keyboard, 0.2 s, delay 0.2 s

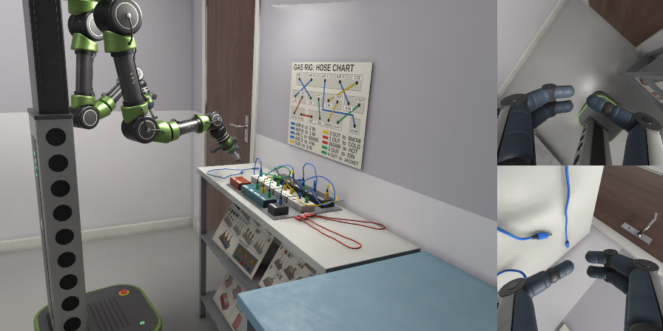R -41 382 1765, 36 51 78, -40 -67 62, 15, tips 0 -17 130, 12 15 131, -12 16 131. L -513 276 1958, -9 94 33, 87 24 -43, 16, tips 0 17 130, 12 -16 131, -12 -16 130. Base. Camera 1334, 1 24 97, 100 -3 0

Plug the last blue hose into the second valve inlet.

R> d8 f20 w3 k7 q8 l3 x1
